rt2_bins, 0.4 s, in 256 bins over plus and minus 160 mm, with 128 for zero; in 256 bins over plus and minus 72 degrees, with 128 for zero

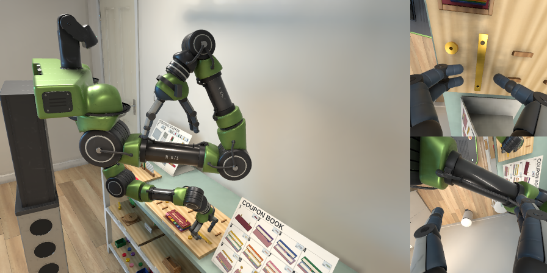R 232 -343 1450, 0 0 -100, 100 0 0, 126, tips 0 -75 146, 12 74 147, -12 74 147. L 492 -152 844, 0 0 -100, 99 15 0, 48, tips 0 33 130, 12 -32 131, -12 -32 131. Base. Camera -66 -999 1707, 50 79 -35, 86 -51 6

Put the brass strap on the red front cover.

0 128 128 128 128 128 128 0 128 128 128 128 128 128 128 128 128 129 131 126 128 128 128 210 128 117 128 128 138 128 128 138 128 128 128 128
